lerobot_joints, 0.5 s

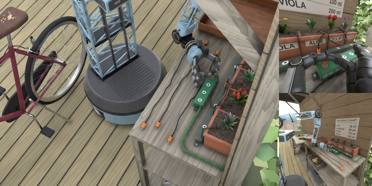R joints -22 71 0 125 31 -98 98, 701 112 75, 98 -14 -11, -15 -99 0, 0, tips 0 -10 159, 30 95 176, 0 9 161, -30 95 176. Torso joints 597. Camera 1364 -739 1506, -47 29 -83, 62 78 -8
{"j1.pos": -22.3, "j2.pos": 71.0, "j3.pos": 0.1, "j4.pos": 125.2, "j5.pos": 30.8, "j6.pos": -97.9, "j7.pos": 98.2, "grip.pos": 0, "thumb_x.pos": 0.0, "thumb_y.pos": -10.3, "thumb_z.pos": 158.8, "index_x.pos": 30.3, "index_y.pos": 94.7, "index_z.pos": 176.3, "middle_x.pos": 0.0, "middle_y.pos": 9.4, "middle_z.pos": 160.6, "ring_x.pos": -30.3, "ring_y.pos": 95.1, "ring_z.pos": 175.9, "t1.pos": 597.4}

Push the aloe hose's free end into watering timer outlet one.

{"j1.pos": -22.8, "j2.pos": 70.3, "j3.pos": 0.7, "j4.pos": 127.5, "j5.pos": 31.8, "j6.pos": -99.6, "j7.pos": 98.8, "grip.pos": 16, "thumb_x.pos": 0.0, "thumb_y.pos": -24.9, "thumb_z.pos": 158.7, "index_x.pos": 30.3, "index_y.pos": 123.4, "index_z.pos": 158.3, "middle_x.pos": 0.0, "middle_y.pos": 22.3, "middle_z.pos": 160.3, "ring_x.pos": -30.3, "ring_y.pos": 125.2, "ring_z.pos": 156.4, "t1.pos": 597.8}
